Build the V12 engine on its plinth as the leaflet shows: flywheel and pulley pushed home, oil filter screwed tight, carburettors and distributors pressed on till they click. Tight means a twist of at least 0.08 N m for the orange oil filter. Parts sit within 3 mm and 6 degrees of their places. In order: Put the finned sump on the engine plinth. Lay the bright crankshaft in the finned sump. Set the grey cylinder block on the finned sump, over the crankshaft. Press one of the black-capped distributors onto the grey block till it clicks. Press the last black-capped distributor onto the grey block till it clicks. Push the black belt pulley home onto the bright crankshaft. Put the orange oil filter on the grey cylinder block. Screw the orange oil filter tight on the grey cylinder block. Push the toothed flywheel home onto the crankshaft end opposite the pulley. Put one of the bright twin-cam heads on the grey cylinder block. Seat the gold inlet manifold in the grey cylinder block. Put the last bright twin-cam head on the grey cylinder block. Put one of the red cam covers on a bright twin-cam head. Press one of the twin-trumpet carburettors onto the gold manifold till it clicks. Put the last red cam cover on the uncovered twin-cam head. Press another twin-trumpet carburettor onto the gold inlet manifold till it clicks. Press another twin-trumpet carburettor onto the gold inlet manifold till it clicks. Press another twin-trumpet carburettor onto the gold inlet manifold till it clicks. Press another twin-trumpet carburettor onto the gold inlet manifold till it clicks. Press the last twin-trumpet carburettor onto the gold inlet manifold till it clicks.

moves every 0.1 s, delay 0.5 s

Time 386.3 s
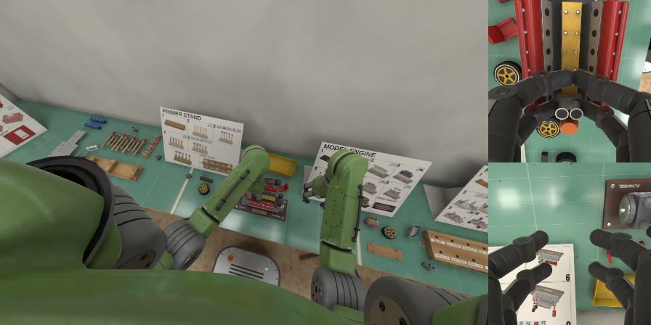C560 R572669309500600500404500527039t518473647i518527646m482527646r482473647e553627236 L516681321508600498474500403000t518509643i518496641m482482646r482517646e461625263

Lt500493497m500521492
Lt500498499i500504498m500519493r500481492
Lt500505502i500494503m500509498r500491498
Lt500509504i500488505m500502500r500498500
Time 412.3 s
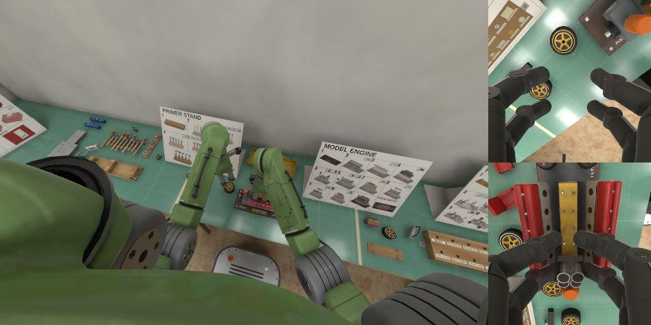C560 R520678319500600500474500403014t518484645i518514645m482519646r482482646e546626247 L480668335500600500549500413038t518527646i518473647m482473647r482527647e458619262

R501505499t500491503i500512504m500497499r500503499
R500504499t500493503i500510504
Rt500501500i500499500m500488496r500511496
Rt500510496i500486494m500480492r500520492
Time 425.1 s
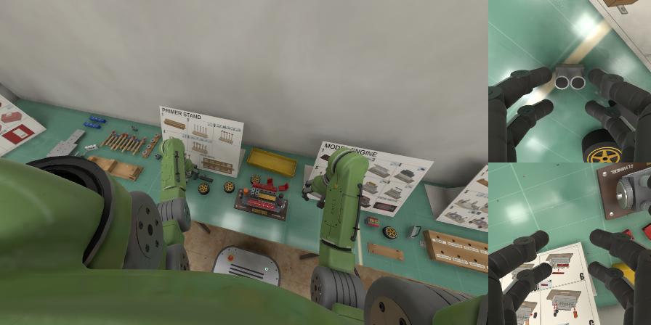C560 R571667309501600500414501551038t518473647i518527646m482527647r482473647e553628237 L431709354500600500590500543033t518524646i518475646m482476646r482525646e450629281

Lt500498499i500504499m500504499r500496499
Lt500493497i500511496m500510496r500490496
L501500499t500488495i500519492m500516493r500484493
Re500499500 L501497499t500484494i500521491m500519492r500481492e501503499
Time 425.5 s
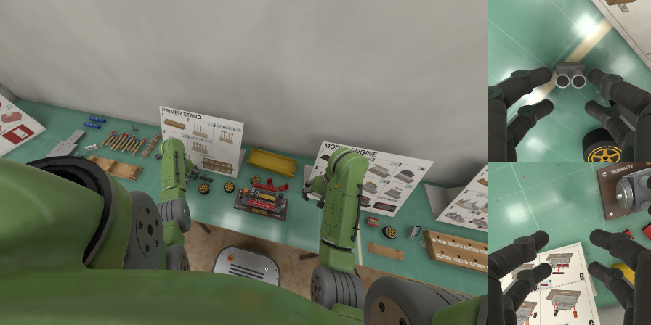C560 R571667309501600500414501551038t518473647i518527646m482527647r482473647e554628237 L431709354500600500590500543029t518522646i518477646m482477646r482523646e451629281

L502485499t500484494i500522491
L503473498500502500500t500484494i500523491m500510496r500490496
L509473497500513500500
L515480495500526500500
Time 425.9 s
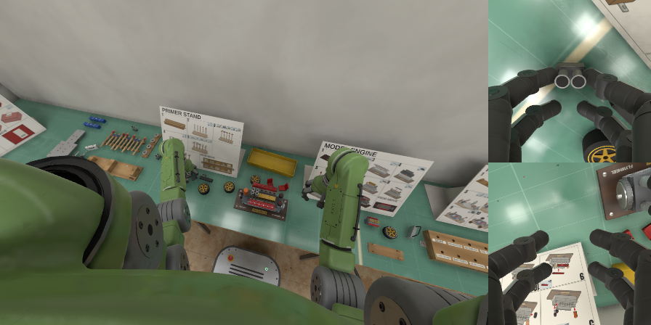C560 R571667309501600500414501551038t518473647i518527646m482527647r482473647e553628237 L431709354500600500590500543020t518518646i518482646m482486644r482514644e451629281

L521485494500535500500
L523487494499537500500
L524489494499537500500
L524489494500538499500
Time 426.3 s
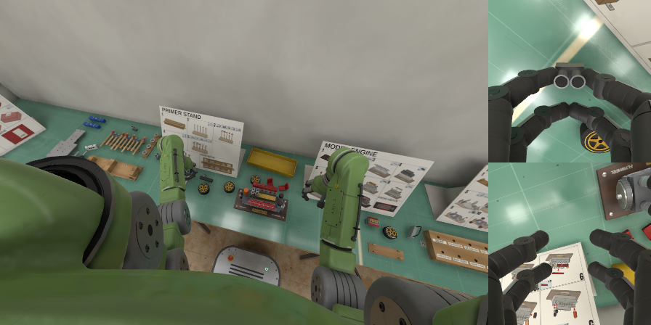C560 R571667309501600500414501551038t518473647i518527646m482527647r482473647e554627237 L432701353500600500592500540019t518517646i518482646m482494642r482506642e451628279

L523488493500538499500
L523488493499537500500
L524488494499537500500
L524489494500538499500
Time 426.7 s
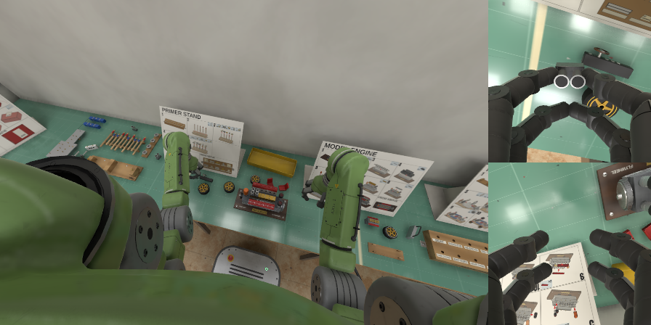C560 R571667309501600500414501551038t518473647i518527646m482527647r482473647e553627237 L443695351499600500599501483019t518517646i518482646m482494642r482506642e454627275

L523488494500538499500
L523489493499537500500
L524489494499537500500
L524489494500538499500
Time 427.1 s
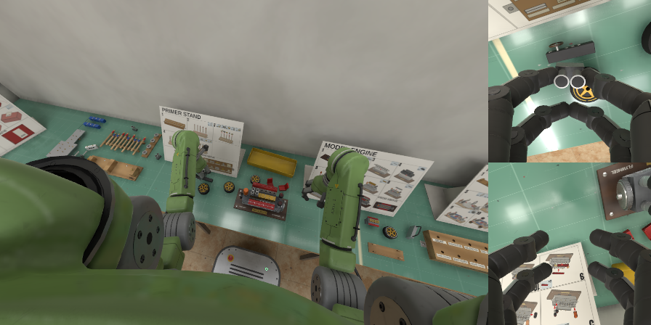C560 R571667309501600500414501551038t518473647i518527646m482527647r482473647e553627237 L453690348499600500574501433019t518517646i518482646m482494642r482506642e456627271

L523488493500538499500
L523488493499537500500
L523488494499537500500
L524489494500537499500
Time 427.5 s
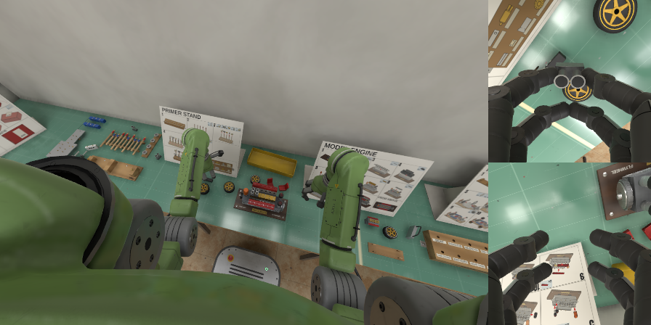C560 R571667309501600500414501551038t518473647i518527646m482527647r482473647e553627237 L462686346499600500533500406019t518517646i518482646m482494642r482506642e457626269

L523489494500537499500
L523489493499538500500
L523488494499538500500
L524488494500537499500
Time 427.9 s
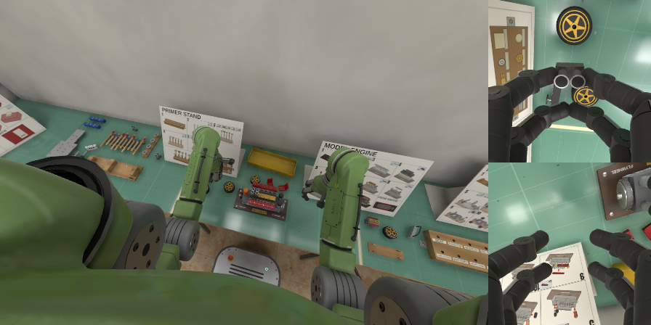C560 R571667309501600500414501551038t518473647i518527646m482527647r482473647e553627237 L472681343499600500477500403019t518517646i518482646m482494642r482506642e458626268

L524488494500537499500
L523489494500537500500
L523488494500538500500
L523488493499537500500
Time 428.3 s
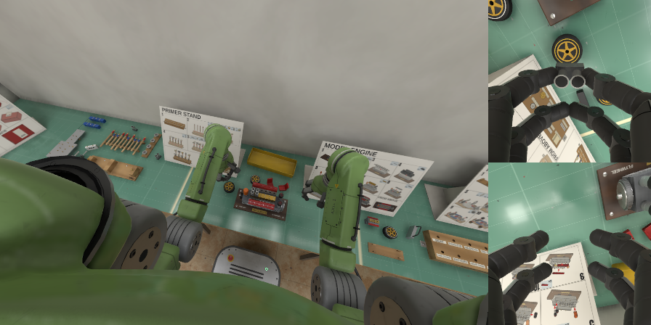C560 R571667309501600500414501551038t518473647i518527646m482527647r482473647e553627237 L483675341499600500423500436019t518517646i518482646m482494642r482506642e460625268

L523489493499537500500
L523490493500538499500
L523492491500538499500
L522493490500537500500
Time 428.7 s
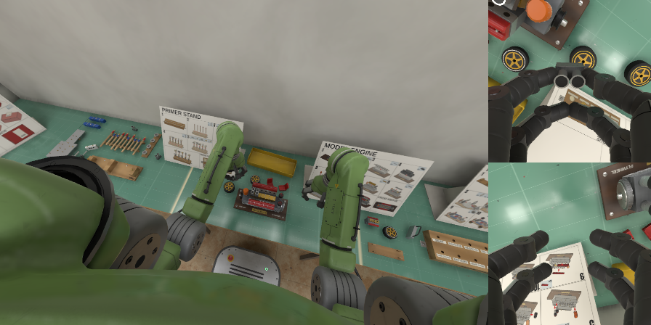C560 R571667309501600500414501551038t518473647i518527646m482527647r482473647e553627237 L494671338500600501401500487019t518517646i518482646m482494642r482506642e462625269

L521495488499537500500
L520497487499537500500e505496500
L520500485500537500500e503496497
L519502483500537499500
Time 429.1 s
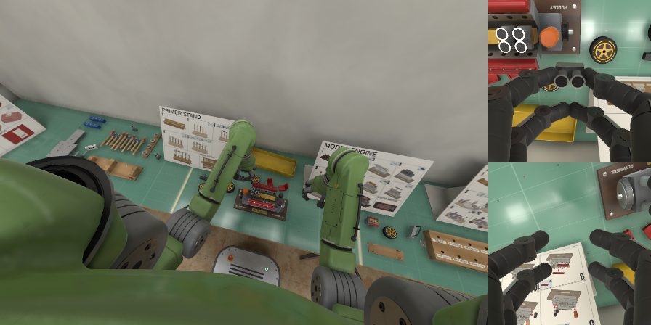C560 R571667309501600500414501551038t518473647i518527646m482527647r482473647e553627237 L504666335500600501409500542019t518517646i518482646m482494642r482506642e465625271

L518504482500538499500
L518504482500538500500
L518505482500537500500e503503497
L517506483499534499500
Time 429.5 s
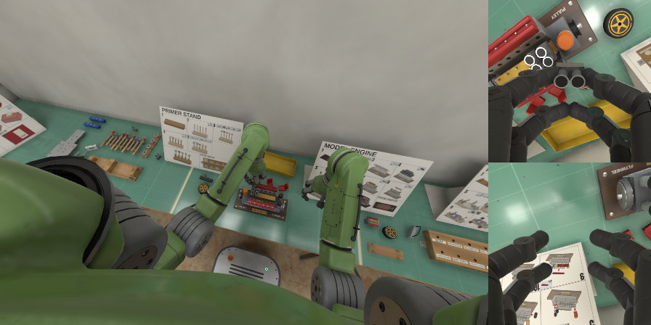C560 R571668309501600500414500551038t518473647i518527646m482527647r482473647e553628237 L512666330500600500440500580019t518517646i518482646m482494642r482506642e467625271

L512512486500526499500
L507518491500516500500
L503521495500507500500
L501519498500502499500
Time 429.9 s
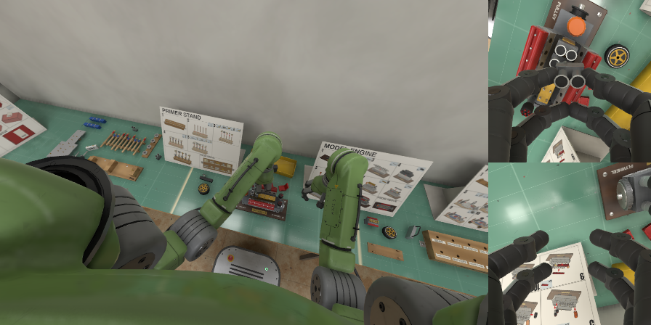C560 R571668309501600500414500551038t518473647i518527646m482527647r482473647e553628237 L520668323500600500493500600019t518517646i518482646m482494642r482506642e468626270

L499511500
L499503500
hold
hold
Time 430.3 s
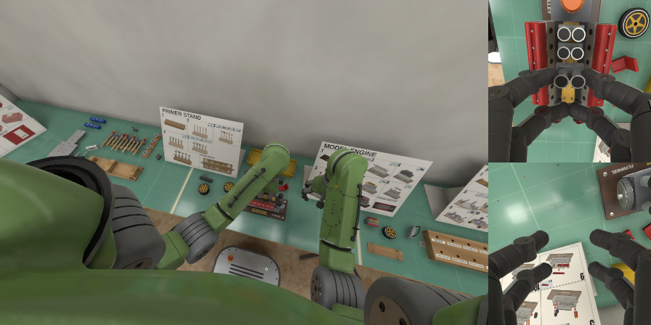C560 R571668309501600500414500551038t518473647i518527646m482527647r482473647e553628237 L525674318499600500526500597019t518517646i518482646m482494642r482506642e469630269

hold
L499500499
L499501499
L499503499500500501500
L499504499
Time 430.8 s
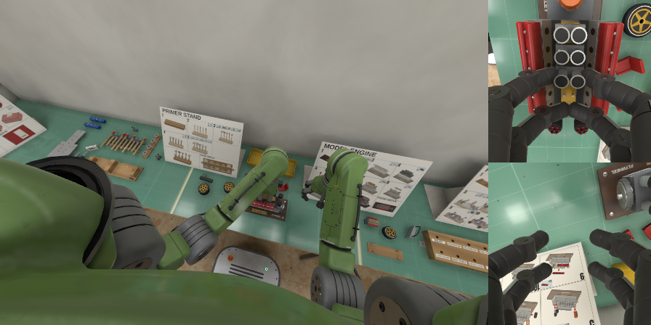C560 R571668309501600500414500551038t518473647i518527646m482527647r482473647e553628237 L525678318500600500527500596019t518517646i518482646m482494642r482506642e468632268

L499504499
L499504499
L499504499
hold
hold
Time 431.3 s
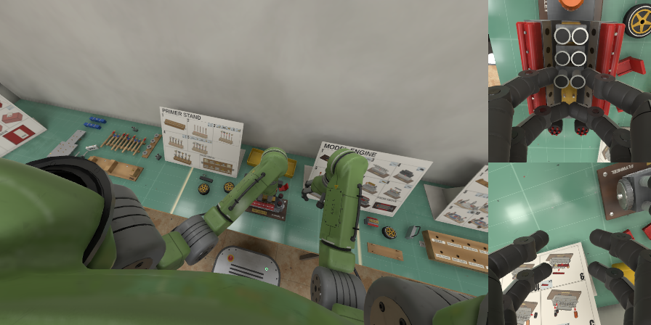C560 R571668309501600500414500551038t518473647i518527646m482527647r482473647e553628237 L525679318500600500527500596019t518517646i518482646m482494642r482506642e468632268

hold
L499505499
L499507499
L499509499
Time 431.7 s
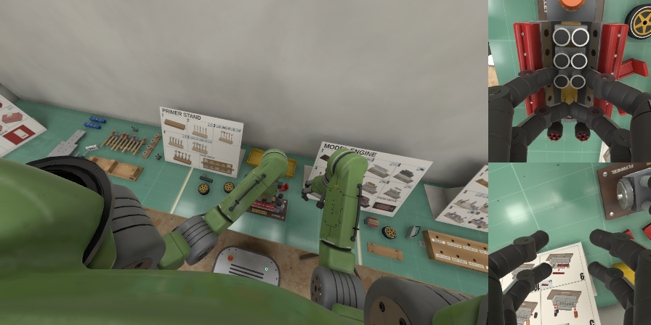C560 R571668309501600500414500551038t518473647i518527646m482527647r482473647e553628237 L525681318499600500527500596019t518517646i518482646m482494642r482506642e468633268

L499511499
L499511499
L498512499
hold
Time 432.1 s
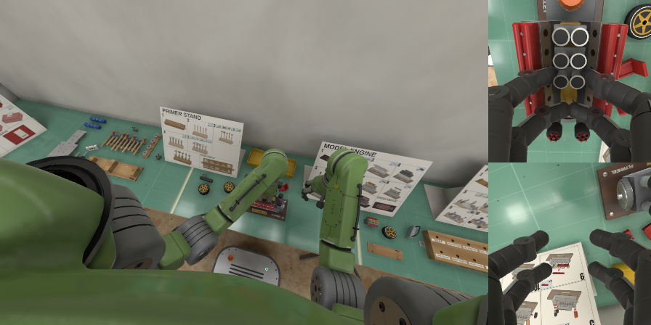C559 R571668309501600500414500551038t518473647i518527646m482527647r482473647e553628237 L525681319499600500527500596018t518516646i518482646m482494642r482506642e469633268

hold
L498506498
L498501499
L498501499
L499501499
hold
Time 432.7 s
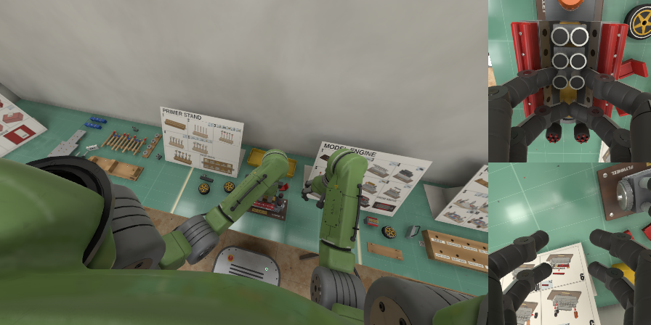C559 R571668309501600500414500551038t518473647i518527646m482527647r482473647e553628238 L525682319499600501526500596018t518516645i518482645m482494642r482506642e469633269

hold
L499499499500500500500
hold
Li500523490
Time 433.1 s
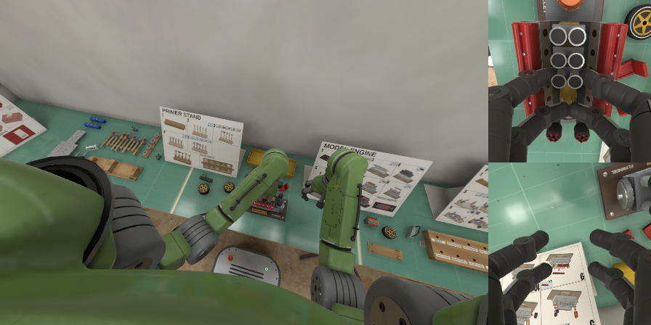C560 R571668309501600500414500551038t518473647i518527646m482527647r482473647e553628237 L525681318499600500527501596016t518515645i518482646m482494642r482506642e469633268

hold
Lt500492497i500514495m500506498r500494498
Lt500499500i500503500m500501500r500499500
Lt500501500i500499500m500499500r500501500
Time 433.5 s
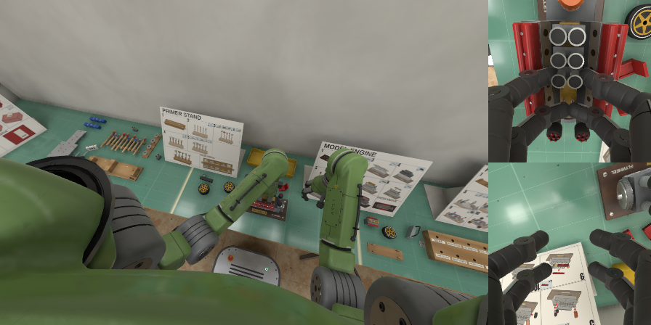C560 R571668309501600500414500551038t518473647i518527646m482527647r482473647e553628237 L525681318499600499527501596016t518515646i518483646m482494642r482506642e469633268

Lt500501500i500498500m500499500r500501500
Lt500501499i500498499m500498499r500502499
Lt500501500i500498500m500498500r500502500
Lt500505500i500496500m500491502r500510502
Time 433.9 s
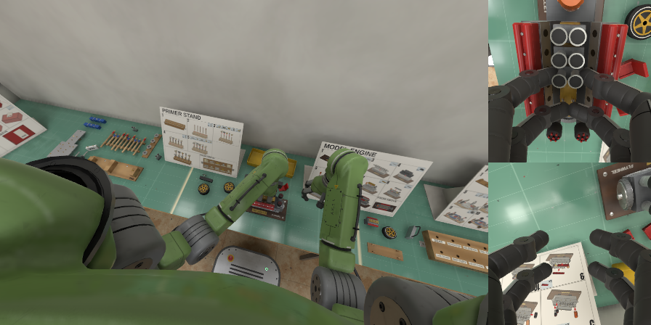C560 R571668309501600500414500551038t518473647i518527646m482527647r482473647e553628237 L525681318499600500527501596018t518516646i518482646m482494643r482506643e469633268

Lt500506500i500496500m500488503r500512503
Lt500504500i500498500m500488503r500512503
Lt500501500m500492502r500508502
L499495499m500495501
L498483500m500497501r500503501
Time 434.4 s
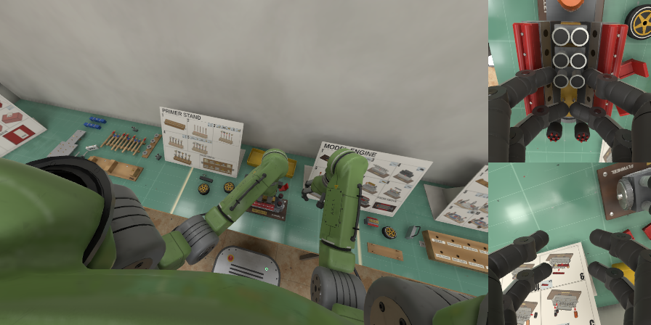C560 R571668309501600500414500551038t518473647i518527646m482527647r482473647e553628237 L525681318499600500527501596024t518519646i518479646m482492642r482508642e469633268

L491475502500497499500t500503500i500497500m500495501r500505501
L476476507500488499500m500495501
L463483512500481500500i500497500r500504500
L455490515500477501500
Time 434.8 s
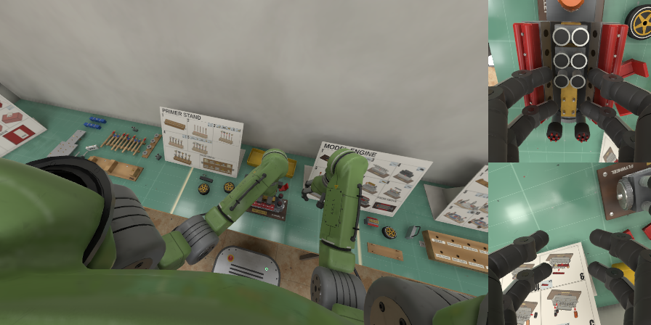C560 R571668309501600500414500551038t518473647i518527646m482527647r482473647e553628237 L525681318499600500527501596032t518524646i518476647m482480645r482520645e469633268

L452494516500476501500
L452496516500476500500
L453497516500476500500
L454497515500477501500
